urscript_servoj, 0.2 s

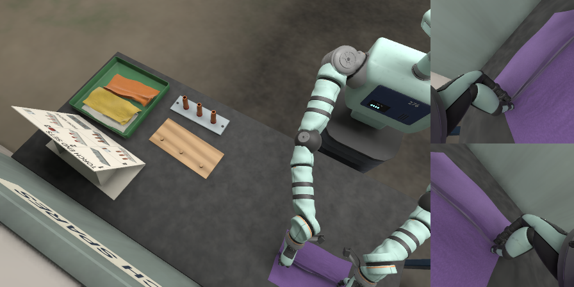R joints 72 11 -44 31 48 -59 50, 701 -84 14, 2 0 -100, 100 2 2, 0, tips 13 24 104, 17 36 103, 5 38 104. L joints 64 16 -34 45 42 -67 53, 693 128 15, 2 0 -100, -100 -3 -2, 0, tips 13 -23 105, 17 -34 102, 4 -35 103. Torso joints 278. Base. Camera 844 -312 1028, -38 -20 -91, -50 87 2
servoj([1.2582, 0.1976, -0.7630, 0.5480, 0.8368, -1.0294, 0.8756]) # right
rq_move(254) # right
set_thumb([0.013, 0.024, 0.104]) # right
set_index([0.017, 0.036, 0.103]) # right
set_middle([0.005, 0.038, 0.104]) # right
servoj([1.1169, 0.2837, -0.5898, 0.7822, 0.7311, -1.1738, 0.9187]) # left
rq_move(255) # left
set_thumb([0.013, -0.023, 0.105]) # left
set_index([0.017, -0.034, 0.102]) # left
set_middle([0.004, -0.035, 0.103]) # left
set_torso([0.278])
set_base([0.000, 0.000, 0.0000])

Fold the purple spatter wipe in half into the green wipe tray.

servoj([1.2539, 0.2027, -0.7610, 0.5625, 0.8376, -1.0426, 0.8839]) # right
rq_move(255) # right
set_thumb([0.016, 0.051, 0.093]) # right
set_index([0.015, 0.022, 0.095]) # right
set_middle([0.004, 0.031, 0.100]) # right
servoj([1.1112, 0.2858, -0.5880, 0.7955, 0.7333, -1.1869, 0.9260]) # left
set_thumb([0.016, -0.053, 0.093]) # left
set_index([0.015, -0.022, 0.095]) # left
set_middle([0.004, -0.029, 0.100]) # left
